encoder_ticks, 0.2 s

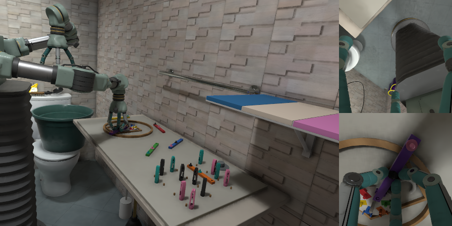R joints 82 5 -91 57 -130 103 71, 602 -32 879, 1 -4 -100, -63 77 -4, 16, tips 0 -21 147, 13 7 145, -10 7 146. L joints 107 20 -68 121 -110 132 -31, 326 55 1166, 0 0 -100, 0 -100 0, 142, tips 0 82 147, 71 -41 147, -71 -41 147. Torso joints 382. Base. Camera 333 -1162 1279, 43 87 -25, 90 -42 10
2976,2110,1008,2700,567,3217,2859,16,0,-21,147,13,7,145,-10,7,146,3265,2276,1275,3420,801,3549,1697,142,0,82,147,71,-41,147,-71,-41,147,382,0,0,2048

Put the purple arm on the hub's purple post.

2979,2110,1008,2702,568,3220,2859,18,0,-23,147,14,8,145,-12,8,147,3265,2276,1275,3420,801,3549,1697,142,0,82,147,71,-41,147,-71,-41,147,382,0,0,2048
